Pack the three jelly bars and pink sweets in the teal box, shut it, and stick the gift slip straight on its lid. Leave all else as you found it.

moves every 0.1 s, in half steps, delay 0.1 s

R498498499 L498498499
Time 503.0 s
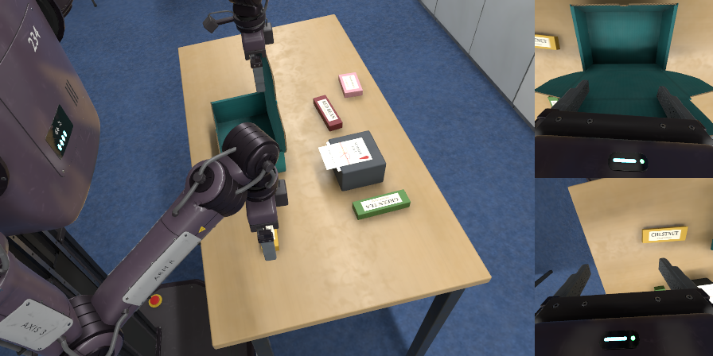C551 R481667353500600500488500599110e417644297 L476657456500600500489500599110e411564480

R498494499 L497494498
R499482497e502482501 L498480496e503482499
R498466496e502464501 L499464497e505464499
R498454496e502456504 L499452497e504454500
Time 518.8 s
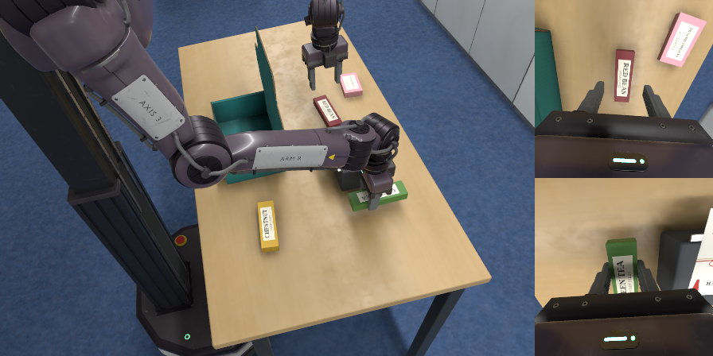C551 R536701392500600501478500598039e458617359 L518690482500600500596500529062e451596508

R406432484
R385464478
R374488476499500502500
R371500473
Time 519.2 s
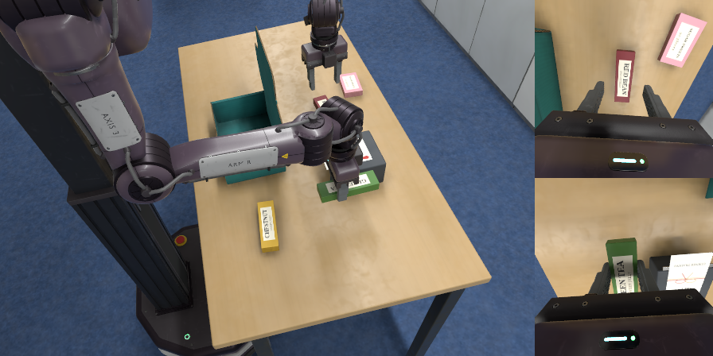C551 R515689388501600500478500598039e436621355 L518690482500600500596500529062e451596508

R373502477
R373502487
R374502503500502500500
R382502530
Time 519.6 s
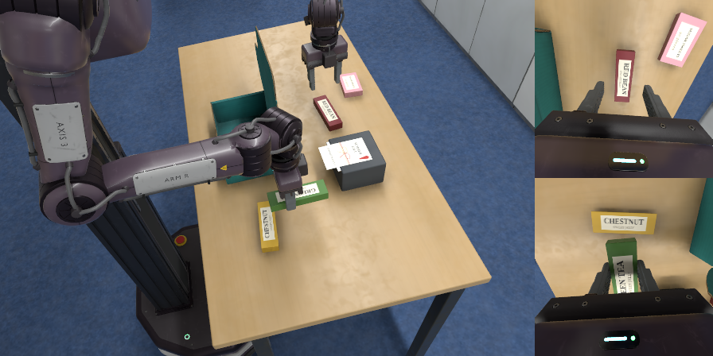C551 R487689385500600500478500598039e413617344 L518690482500600500596500529062e451596508

R393500559
R415500587
R435500606
R459500618
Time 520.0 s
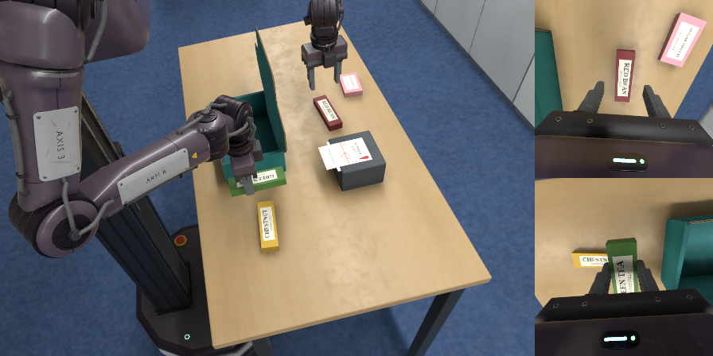C551 R466689400500600500479501598039e413612328 L518690482500600500596500529062e451596508

R474500624
R480498624
R482496610
R487496582
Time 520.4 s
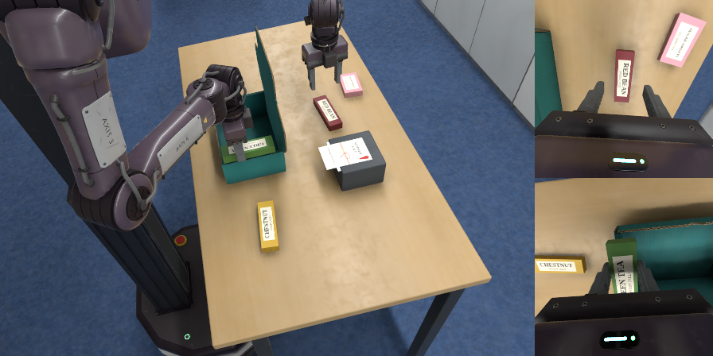C551 R461690427500600499479501598039e428619341 L518690482500600500596500529062e451596508

R492498551
R495498524
hold
hold
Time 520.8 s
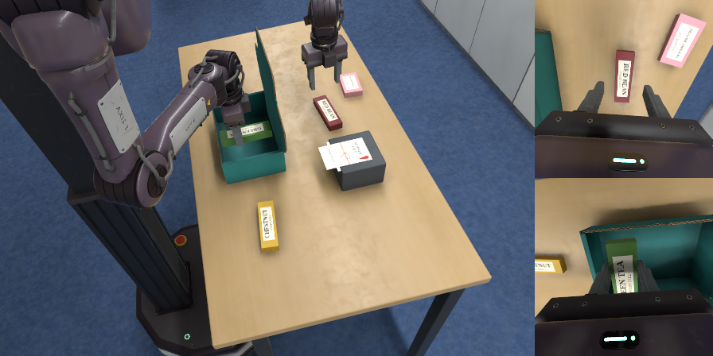C551 R459690437500600500479500598039e432621351 L518690482500600500596500529062e451596508

hold
hold
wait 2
R500500497
hold
